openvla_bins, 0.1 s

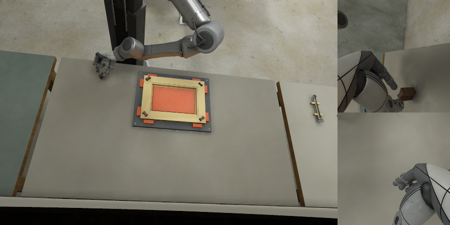R -559 -316 487, 56 72 -41, -83 45 -34, 104, tips 9 -10 133, 25 112 135, 7 113 135, -11 113 131. L -337 -202 1036, -48 74 47, 79 59 -13, 11, tips 15 -31 134, 17 -70 136, 7 -47 80, -11 -43 71. Base. Camera 955, 14 -39 -91

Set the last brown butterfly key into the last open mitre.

128 128 128 128 128 128 255 128 128 128 128 128 128 128 128 128 128 128 128 128 130 132 128 128 128 28 128 128 128 128 128 128 128 128 128 128 128 128 128 128 128
